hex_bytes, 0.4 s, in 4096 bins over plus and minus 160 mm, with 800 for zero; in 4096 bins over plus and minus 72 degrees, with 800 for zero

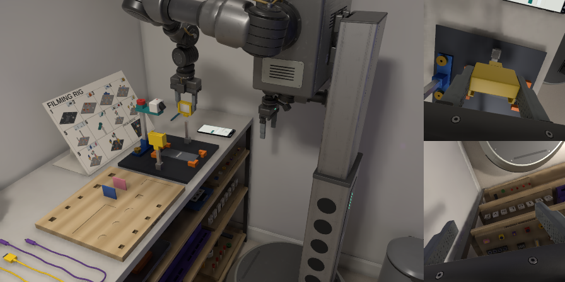R 234 677 1334, 0 100 0, -51 0 -86, 110. L -110 518 1244, -4 99 12, 91 9 -41, 58. Base. Camera 703, -1 48 88, 100 2 0

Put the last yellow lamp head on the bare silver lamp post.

8008008008008008000007F281487A800800800911800800800
